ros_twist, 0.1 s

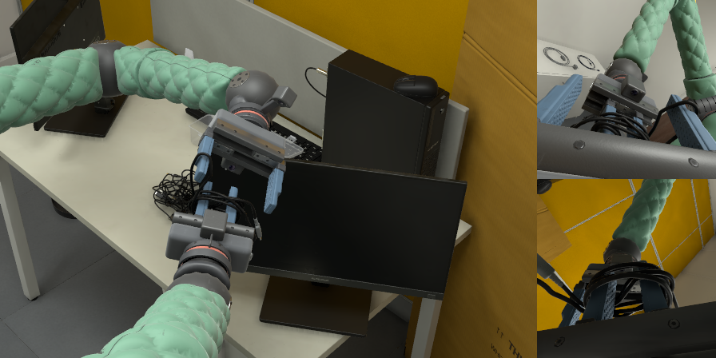R 585 159 600, 10 99 4, -98 9 19, 26. L 611 125 642, -11 -99 -4, -88 8 46, 96. Camera 638 -735 1373, 1 77 -64, 100 -1 1

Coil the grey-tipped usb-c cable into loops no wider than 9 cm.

right_twist: {linear: {x: -0.005, y: 0.011, z: 0.004}, angular: {x: 0.00, y: -0.08, z: -0.04}}
right_gripper: {position: 0.028}
left_twist: {linear: {x: -0.008, y: 0.012, z: 0.003}, angular: {x: 0.00, y: 0.00, z: 0.00}}
left_gripper: {position: 0.096}
